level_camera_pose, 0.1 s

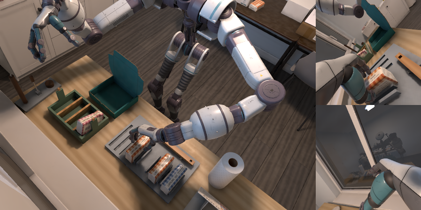R -292 641 690, 57 56 -61, -66 -13 -74, 119, tips 21 -14 152, 30 130 154, 6 130 155. L 39 1122 561, -29 94 -20, 77 11 -63, 54, tips 21 -21 153, 34 -96 154, 9 -96 154. Camera 1230, 9 81 58, 99 -11 0
R427660423557556439434487426119t500500500i500500500m500500500 L510781390471594480577511437054t500500500i500500500m500500500

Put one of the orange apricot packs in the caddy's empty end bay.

L509784390471593480577511437055m500501501
